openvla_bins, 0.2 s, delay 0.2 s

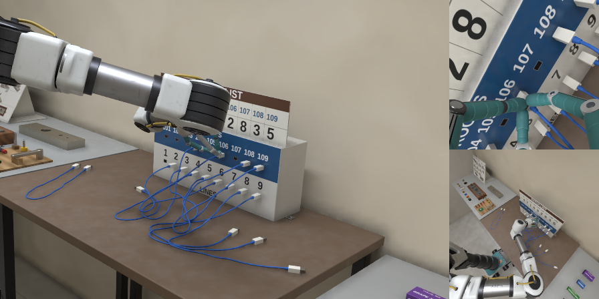R -23 3 1717, 48 49 73, -48 84 -25, 3, tips 0 -3 196, 9 4 198, -10 4 198. Base. Camera 646, 7 -96 -28

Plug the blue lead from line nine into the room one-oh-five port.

134 145 97 128 120 127 41 128 118 130 133 131 129 123 131 129 128 128 128
